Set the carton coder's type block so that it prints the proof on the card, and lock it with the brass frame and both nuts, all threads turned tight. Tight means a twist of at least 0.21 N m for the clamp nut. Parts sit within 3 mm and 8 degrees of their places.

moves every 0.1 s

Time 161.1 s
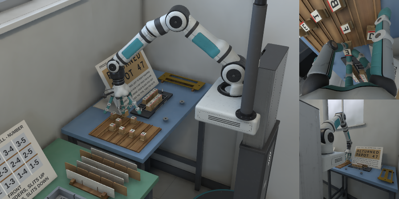C531 R463781704514598487533507594019t500483647i597469642m509512646r488516647l406469643e529655693

R525477496500513500500
R534490495500517500500t500505498i505498497m499500499l500500499
R539497499499519500500i506498496l499500499
R539499505499518500500
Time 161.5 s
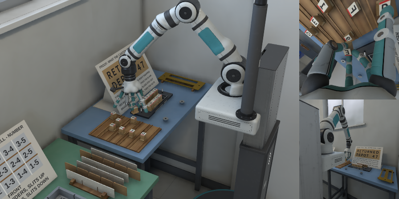C531 R477777703510598484555508583019t500482647i601467640m509513646r488516647l406470643e539645693

R535500514500518500500m499500500
R532500522500518499500
R528499528500519499500
R524499532500519500500
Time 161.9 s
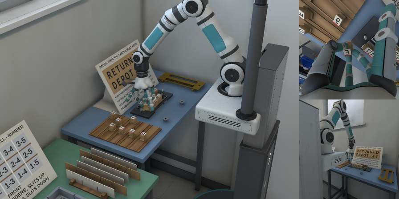C531 R490777713505598482576508564020t500482647i602467638m509513646r488516647l406470643e548640697

R521499534500518500500
R519499534500518500500t500506496m498499499r505491495l501500500
R518499535500518500500t500506497m499500500r504491496l502500501
R519499535501518500500i499500500m498499499r505491495
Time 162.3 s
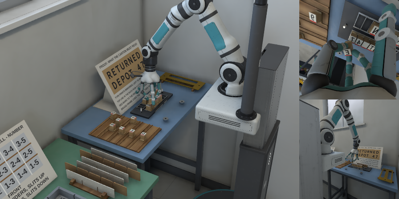C531 R498777728500598480591508541019t500483646i602467638m509513646r488516647l407470643e553639703

R519499535501518499500t500507497i499500501r505490495l502501501
R518499535500518499500l503501501
R517500535500518500500i496501503l503501501
R518500535501518500500i497501502
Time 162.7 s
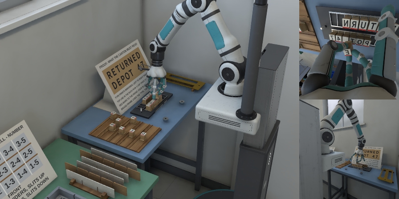C531 R505777743495598481599508514019t500483647i600467640m509513646r488516647l410471644e557639710

R518500535501518500500i499501501l501500501
R517501534500518500500
R514504528500514500500
R511506520501508500500
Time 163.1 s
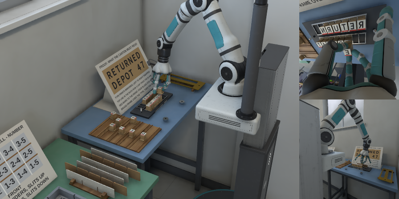C531 R511778756491598482599508493019t500483647i599468641m509513646r488516647l410471645e561640716

R506504511501504500500t499506497m499500500r505491495
Rt499505498i502499499m500501501r504492496l498500499
Ri502499498l496499498
Ri503499498r505491495
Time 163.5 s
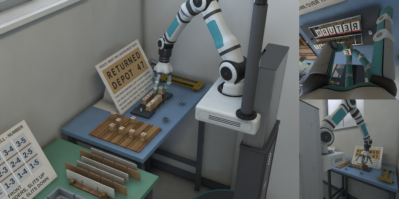C531 R512780759490598483599508489020t500482647i599468641m509513647r488516647l408470644e561641718

R501499499l496499498
hold
R501501500
R501505502501502499500
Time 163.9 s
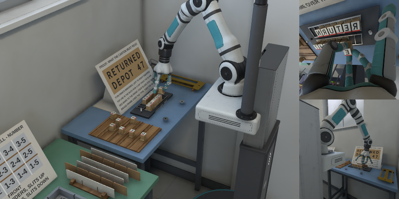C531 R512780759490598484599508489020t500482647i602467639m509514647r489516647l406470643e561641718

R501510502
R501514500501501500500
R502514500
R501511500
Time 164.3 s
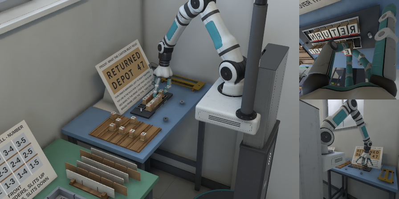C531 R512786759491598485599507487020t500482647i602467638m509514647r489516647l406470643e559644720

R501508499
R501506499
R501505500
R501504500
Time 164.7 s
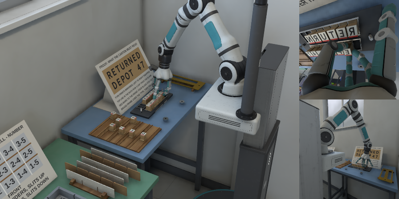C531 R512789759491598485599507487020t500482647i602467638m509514647r489516647l406470643e557646722

hold
R501500499
Rt499506497m500499499r504492496
R501500500
hold
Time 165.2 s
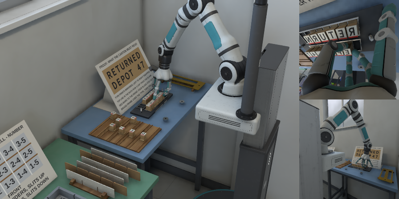C531 R512790759491598485599507487020t500482647i602467638m509513646r489516647l406470643e557646722

Rt500503498r502496498
Rt500499500m500500501r500499500
Rm500501501r500501500
Rt500499500r499501500
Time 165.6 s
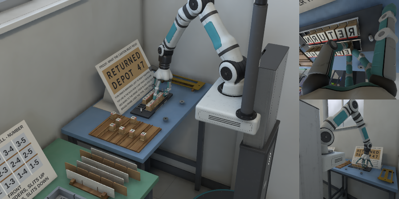C531 R512790759491598485599507487022t500481647i602467638m510513647r488517647l406470643e557646722

Rm501502500
Rt500499500r499501500
Rt500495500m503505500r497503500l499500499
Rt500494500i505498496m504506500r497504500l490497494
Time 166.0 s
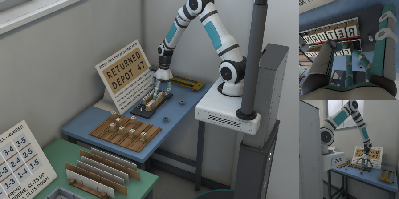C531 R512790759491598485599507487026t500479647i602467638m511515647r487518647l406470643e557646722

Rl487496492
Rt500498499i505498496r499501499l486495490
Ri504499496r500499499l491497493
Ri504499496l494498495
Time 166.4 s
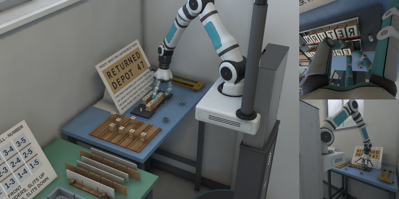C531 R512790759491598485599507487035t500474646i607465634m514520647r485521647l391465633e557646722

hold
Ri507498493l498499498
R501494499
R501484499t500501500
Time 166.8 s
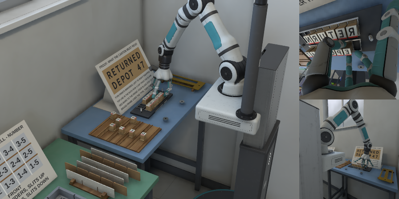C531 R512789759491598485599507487035t500474646i608465633m514520647r485520647l388464630e557646722

R498479494500495500500i506498494
R493479483500488500500i504498496
R488485473499483500500
R486492467499482500500i504499496
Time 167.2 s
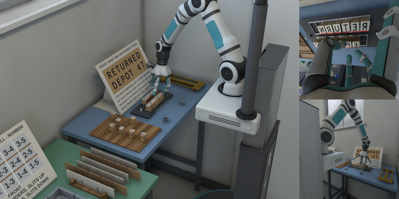C531 R509781753493598484600508503034t500475646i610464632m514520647r485520646l388464630e559641716

R485498464500482500500
R484500463500482500500
R484499463499482500500
R485499463499482500500
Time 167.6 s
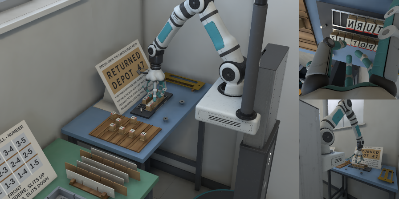C531 R503781739498598483596507526034t500475646i611464631m514520647r485520646l388464630e554640709

R485499463499481500500
R485499463499481500500
R484499463500482500500
R484500463500483501500
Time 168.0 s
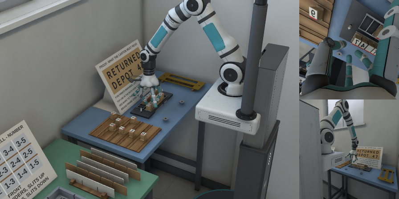C531 R495781720504598483583506555034t500475646i611464631m514520647r485520646l388464630e550640701

R485500463499482501500
R485499463499482500500
R485499463499482500500
R485499464499482500500
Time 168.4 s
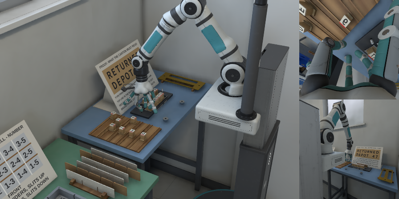C531 R488781704509598484565507576034t500475646i611464631m514520647r485520646l388464630e545641694

R485499464499482500500
R484499463499482500500
R485499463499482500500
R485499463499482500500
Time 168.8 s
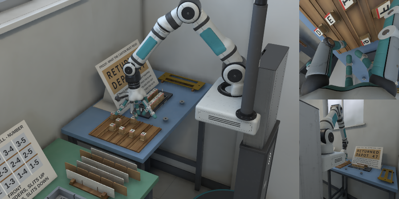C531 R481781688514598486542507591034t500475646i611464631m514520647r485520646l388464630e540643686

R485501464500482501500
R485505465500482501500
R487508469499485500500
R491511477499489500500
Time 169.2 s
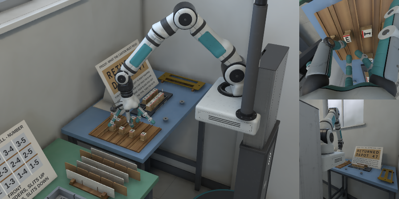C531 R474783673517598490517507598034t500475646i611464631m514520647r485520646l388464630e534648678

R495509486499494500500
R499504494
R501500499
R502499501500500501500
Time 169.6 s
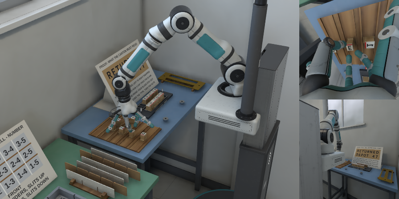C531 R473786669517598490512508599034t500475646i611464631m514520647r485520646l388464630e532650676

hold
hold
R501503500
R501507500
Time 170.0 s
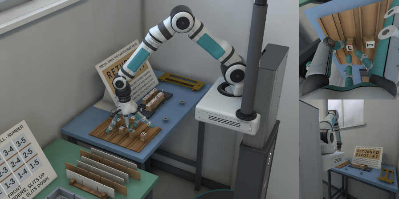C531 R473786669517598491511508599034t500475646i611464631m514520647r485520646l388464630e532650676

R501509500
R501509501
R502508501
R502504500
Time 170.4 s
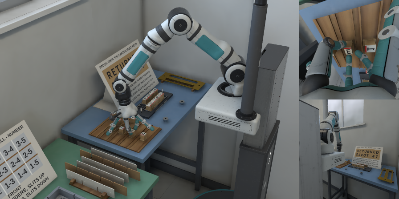C531 R473791669517598491511508599034t500475646i611464631m514520647r485520646l388464630e529652676

R501501500500500501500
hold
hold
Rt500501500i502499498m499498500r501499500
Rt500504500m497495500r503496500
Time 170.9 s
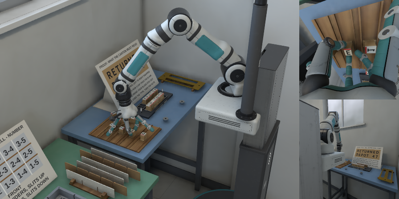C531 R473791669516598491511508599033t500476646i611464631m514520647r485520646l388464630e529652676

hold
Rt500504500m497495499r503496500
Rt500504500m497495499r503496500
Rt500504500m497496500r503496500
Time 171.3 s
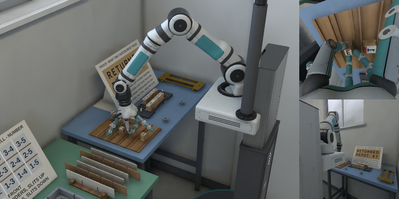C531 R473791669516598491511508599023t500480646i611464631m511515646r488516647l388464630e529652676

Rt500499500m497496500r500500499
Rt500502499m499499499r502497498
Rt500506497i499500501m497497497r504495497l502501502
Rt500508496i495501504m498497497r505494497l506502505
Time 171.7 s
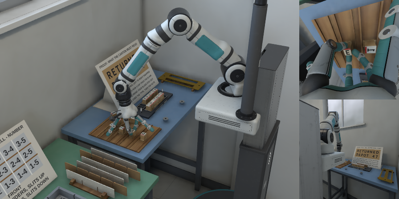C531 R473791669516598491511508599020t500481646i611464631m509512646r489516647l388464630e529652676

Ri493502506m497497498r504494497l507502506
Ri493502506r504493496l506502505
Ri494502505l506502505
Ri495502504l506502505
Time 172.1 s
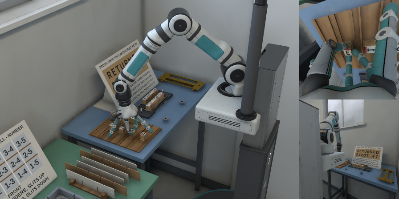C531 R473791669516598491511508599019t500482646i603466637m509512646r489516647l395466636e529652676

Rl506502504
hold
R502497500
R502488500l504501502
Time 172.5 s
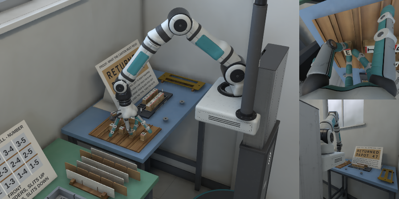C531 R473791669516598491511508599019t500482646i600467640m509512646r489516647l401468640e530652676

R502477501500499500500i499500500l505502503
R502469504500495500500
R502469509500491500500r503492496l504501502
R504478517500486500500i496501502
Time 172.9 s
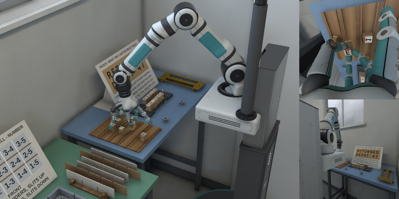C531 R473779671517598492502508600019t500482646i599468640m509512646r488515647l407470644e535646677

R506490525500483500500i494502503l503501501
R507497528500482499500
R506499528500481500500t500507497i495502503l503501501
R506499528500481500500i495502502
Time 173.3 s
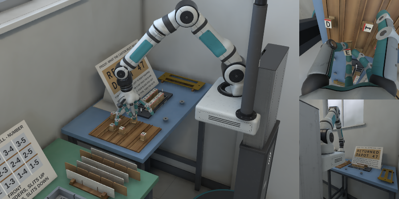C531 R475777684518598497474508596019t500481646i592470644m509512646r488515647l410471645e537645680

R507499529500481500500
R507499529501481500500
R506499528501481500500
R506498528500481500500
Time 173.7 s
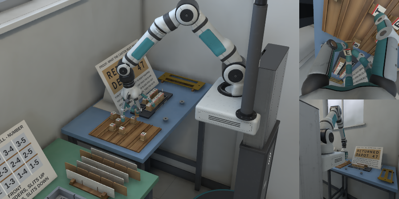C531 R478777696519598503447508585019t500482646i589471645m509512646r488515647l411471645e538644684

R507499529500482500500
R507499529501482500500
R507499528501481500500
R507499528500481500500
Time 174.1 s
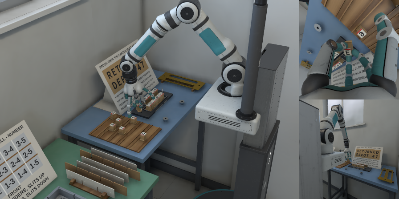C531 R480777709517598508426508566019t500482646i589471645m509512646r488515647l411471645e540644688

R507499528500482500500
R507499528500482500500m498499499
R507499528501481501500
R507499529501481501500
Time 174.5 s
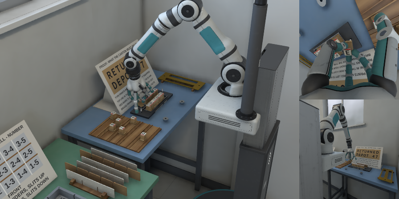C531 R483777721514598512410507543019t500482646i589471645m509512646r488515647l411471645e542643692

R507499529500481500500
R507500529500482500500
R507501528501482500500
R506503524501486500500
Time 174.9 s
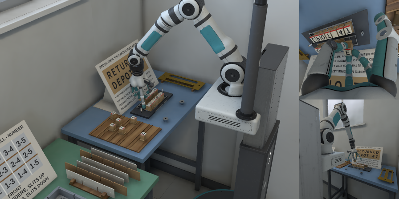C531 R485778733510598516402508517019t500482646i589471645m509512646r488515647l411471645e544642697

R505505520500490500500
R504504512500495500500
hold
hold
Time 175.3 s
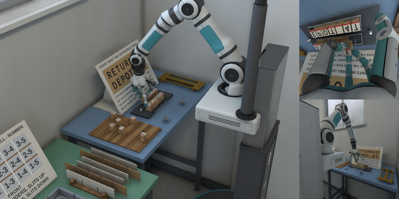C531 R486780737509598516401508511019t500482646i589471645m509512646r488515647l411471645e544643699

R501499500
hold
R501504500500498500500
R501508498499496501500t499507497m499499500r505492496
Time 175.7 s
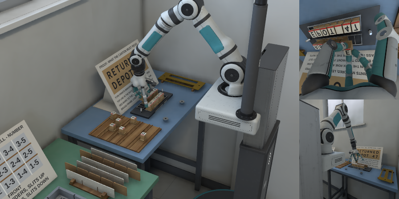C531 R486780737509598517401508510019t500482646i589471645m509512646r488515647l411471645e543644700

R501512498
R501514500500499500500
R501513501
R501510500
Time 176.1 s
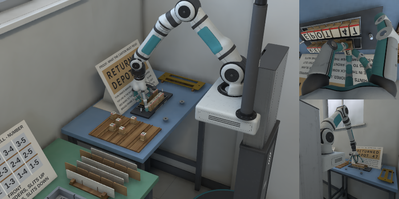C531 R485786737509598516401508507019t500482646i589471645m509512647r488516647l411471645e540646701

R501507500
R501505500
R501504501
R501503501
